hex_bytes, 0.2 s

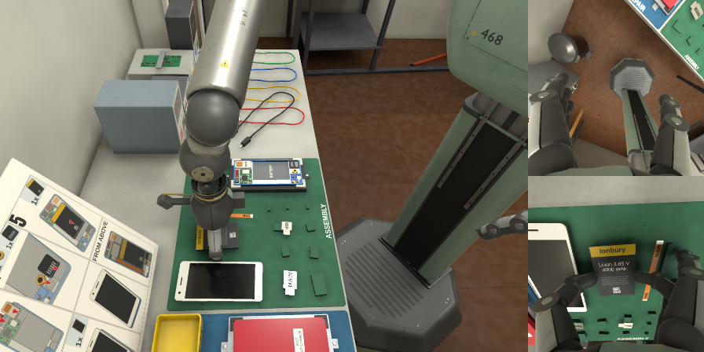R -75 611 357, 1 100 0, -8 0 100, 49, tips 0 -35 132, 23 88 140, 0 31 132, -23 89 140. L 343 370 168, 0 100 0, -57 0 82, 126, tips 0 76 145, 23 -74 147, 0 -74 147, -23 -74 147. Base. Camera 625, 2 76 65, 100 -3 0

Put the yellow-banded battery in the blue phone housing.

8078057B5800800800BA8800800800800800800800800800800800800800800800800800800000800800800800800800800800800800800800800800800
